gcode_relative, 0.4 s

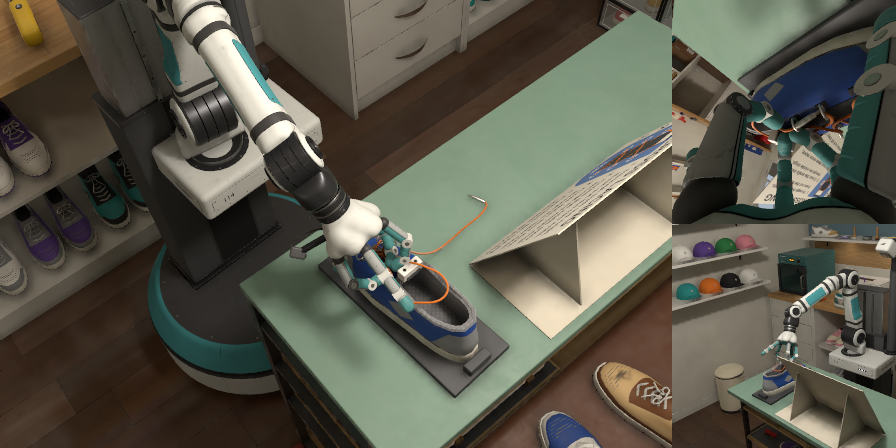R 633 -18 116, 56 20 -80, -6 98 21, 14, tips 0 -15 132, 113 -36 129, 7 13 132, -8 13 132, -113 -36 129. Base. Camera 1087 -420 1114, -48 33 -81, 66 75 -8

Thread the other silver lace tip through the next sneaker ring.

G91 G1 X0.2 Y1.0 Z0.0 A0.4 B-0.1 C0.1 S15.3
